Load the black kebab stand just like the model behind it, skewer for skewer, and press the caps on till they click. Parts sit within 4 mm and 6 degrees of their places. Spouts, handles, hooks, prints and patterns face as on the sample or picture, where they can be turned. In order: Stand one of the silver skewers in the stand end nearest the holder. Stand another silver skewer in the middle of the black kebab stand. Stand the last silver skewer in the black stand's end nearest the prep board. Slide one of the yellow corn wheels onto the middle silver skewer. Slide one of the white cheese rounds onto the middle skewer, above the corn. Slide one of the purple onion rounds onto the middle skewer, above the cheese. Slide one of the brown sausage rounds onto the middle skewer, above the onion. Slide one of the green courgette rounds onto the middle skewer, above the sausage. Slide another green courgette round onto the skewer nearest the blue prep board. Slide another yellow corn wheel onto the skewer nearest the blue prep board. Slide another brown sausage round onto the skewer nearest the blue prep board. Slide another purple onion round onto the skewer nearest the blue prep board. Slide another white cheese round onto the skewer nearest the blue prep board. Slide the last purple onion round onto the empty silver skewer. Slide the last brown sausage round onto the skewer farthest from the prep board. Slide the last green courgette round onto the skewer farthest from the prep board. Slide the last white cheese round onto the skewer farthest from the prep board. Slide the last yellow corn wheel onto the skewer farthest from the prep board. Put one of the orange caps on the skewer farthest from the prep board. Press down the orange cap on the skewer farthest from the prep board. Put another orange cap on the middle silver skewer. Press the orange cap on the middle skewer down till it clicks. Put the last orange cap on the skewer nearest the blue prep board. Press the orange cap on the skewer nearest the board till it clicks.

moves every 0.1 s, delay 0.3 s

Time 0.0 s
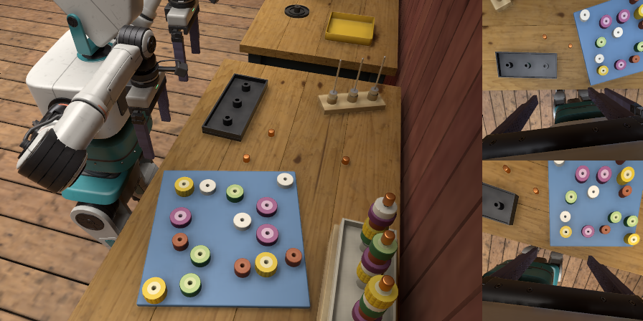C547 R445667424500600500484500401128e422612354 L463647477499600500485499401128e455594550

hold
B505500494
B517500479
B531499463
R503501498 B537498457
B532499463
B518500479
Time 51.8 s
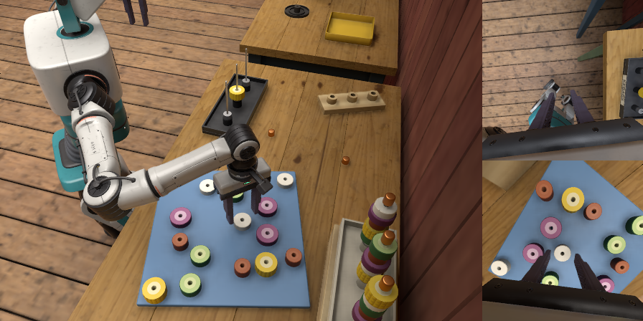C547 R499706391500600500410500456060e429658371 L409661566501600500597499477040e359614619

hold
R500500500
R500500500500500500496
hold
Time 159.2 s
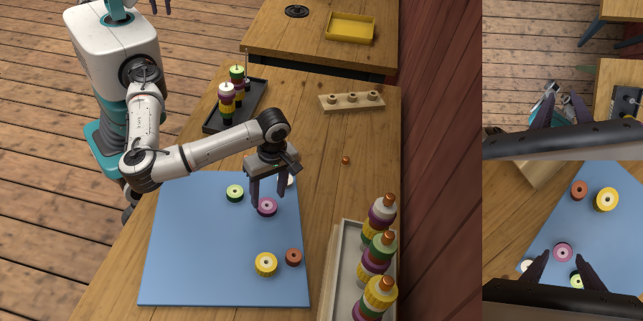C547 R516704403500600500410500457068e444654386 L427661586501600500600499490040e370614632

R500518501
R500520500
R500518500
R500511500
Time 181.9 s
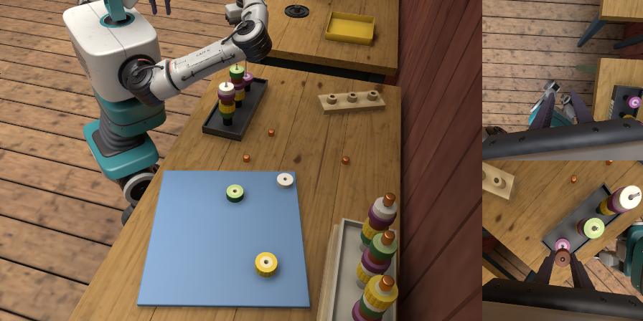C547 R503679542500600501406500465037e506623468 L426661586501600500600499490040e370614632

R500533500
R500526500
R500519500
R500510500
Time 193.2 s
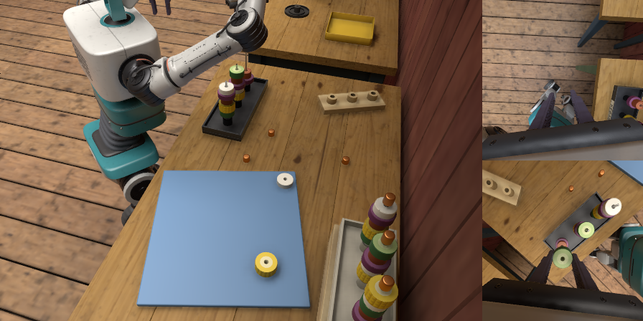C547 R504664541500600499406500465045e503616468 L427662586501600500600499490040e370614632

R500502500
hold
hold
R500507500
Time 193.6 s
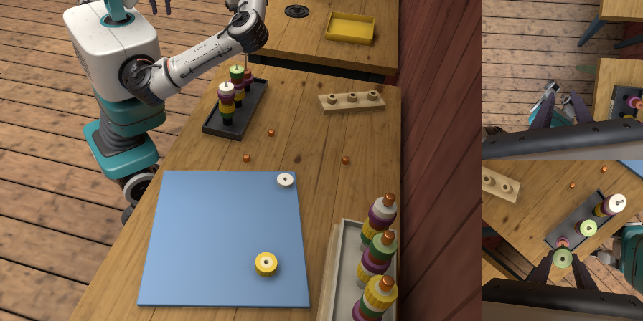C547 R504667542500600500406500465045e503617469 L427661586501600500600499490040e370614632

R500515499
R500520499
R500523500
R500528500
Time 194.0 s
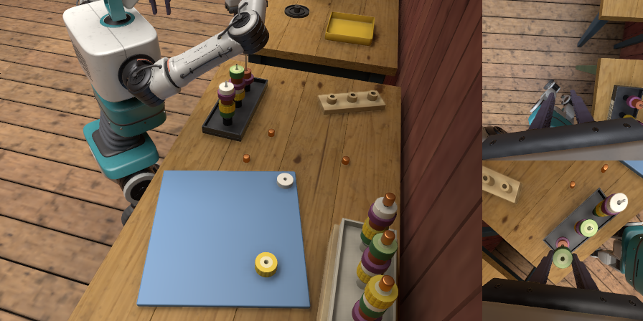C547 R504669542500600500406500465045e504618469 L427661586501600500600499490040e370614632

R500534500
R501536500
R500535500
R500528500
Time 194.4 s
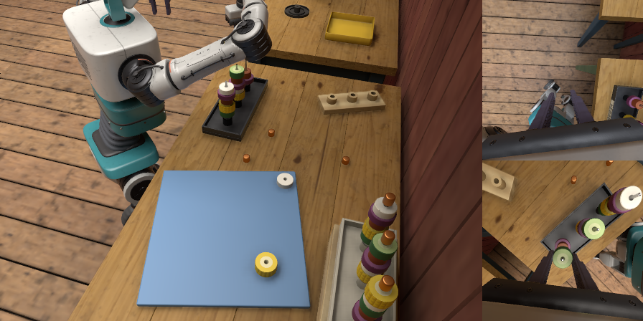C547 R503680542500600500406500465045e506622467 L426661586501600500600499490040e370614632

R500520500e502505499
R500511500
hold
R500503499500500500497
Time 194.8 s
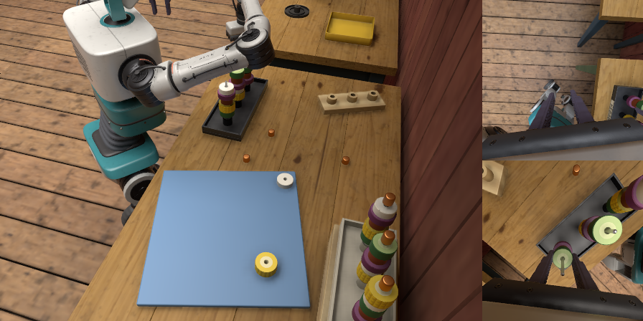C547 R504693542500600500406500465045e508628467 L427662586501600500600499490040e370614632

hold
hold
hold
hold
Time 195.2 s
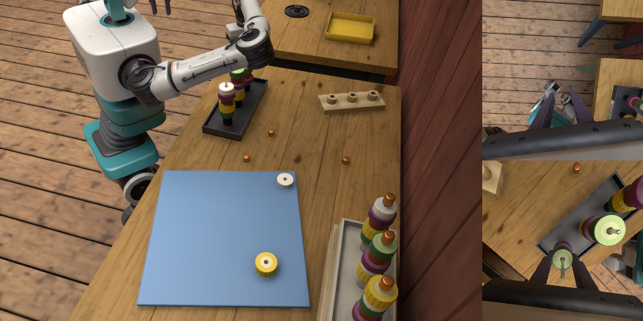C547 R504693542500600501406501465045e508628467 L426662586501600500600499490040e370614632

hold
hold
R500502500499500501513
R500501500499500501517
R500500500500500500500
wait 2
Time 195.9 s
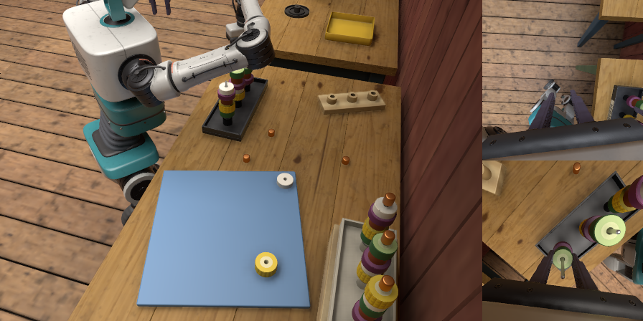C547 R504694542500600500406500465046e508628467 L427662586501600500600499490040e370614632

R501497500
R501488500
R500476500
R499461500
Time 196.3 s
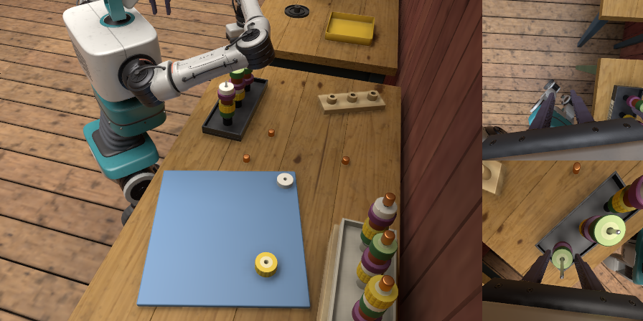C547 R504693542500600500406500465061e508628467 L427661586501600500600499490040e370614632

R500451498
R503454488
R506464474
R510480460e497496465
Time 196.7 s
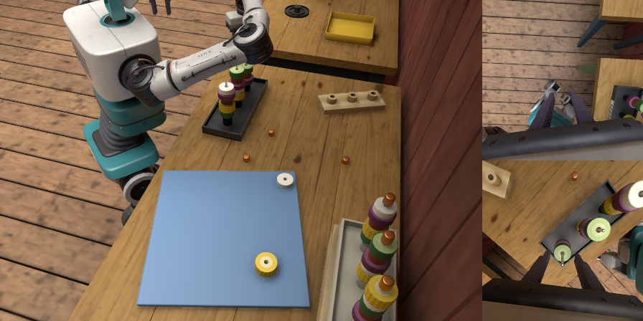C547 R504680542500600500406500465061e507624467 L427661586501600500600499490040e370614632

R512494450e498504455
R513502446e498512451
R513506446e496516452
R513511447e493518453
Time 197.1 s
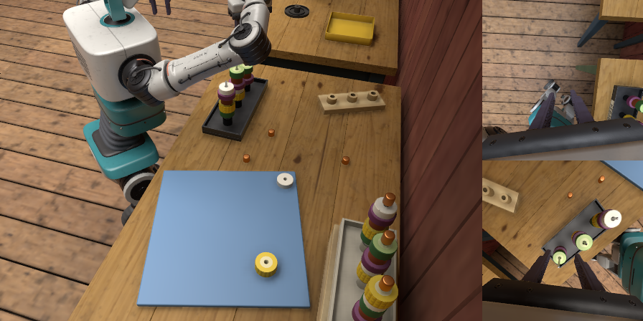C547 R507667528500600501406501465061e504619458 L427662586501600500600499490040e370614632

R512516448
R512520449
R512522451
R512523451
